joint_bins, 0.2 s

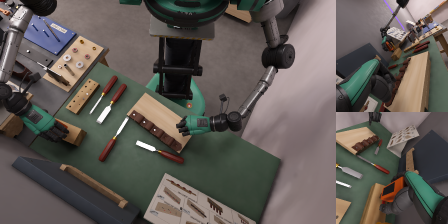R joints 70 76 -78 70 124 -64 -73, 483 -465 975, 1 -1 -100, 57 82 0, 72, tips 23 3 124, 21 90 125, 4 90 126, -13 90 121, -27 92 108. L joints 35 38 -49 91 111 -52 -73, 440 15 928, 3 -50 -86, -6 86 -50, 0, tips 21 -44 81, 18 -48 125, 6 -44 74, -10 -40 66, -22 -39 60. Torso joints 343. Base. Camera 663 -55 1732, -33 2 -94, -5 100 4

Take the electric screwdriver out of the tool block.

128 128 128 128 128 128 128 191 128 128 128 128 128 128 128 128 128 128 128 128 128 128 128 128 128 128 128 128 128 128 0 128 128 128 128 128 128 128 128 128 128 128 128 128 128 128 128 128 128 128
